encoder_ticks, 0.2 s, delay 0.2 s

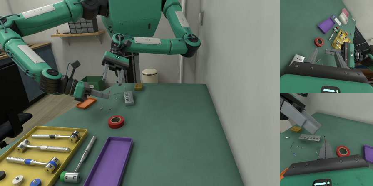R joints 27 79 -58 104 149 -45 67, 473 -339 90, 21 86 -46, 97 -14 19, 1. L joints 55 -10 -91 99 4 -80 105, 448 -294 139, 68 -47 -57, -21 -86 46, 58. Torso joints 753. Camera 1107 -484 401, -81 38 -44, 46 89 -7
2356,2951,1393,3228,3738,1535,2810,1,2669,1939,1014,3176,2088,1132,3244,58,753

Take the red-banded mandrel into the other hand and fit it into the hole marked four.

2356,2951,1393,3228,3738,1535,2810,0,2666,1938,1015,3160,2080,1153,3246,13,753
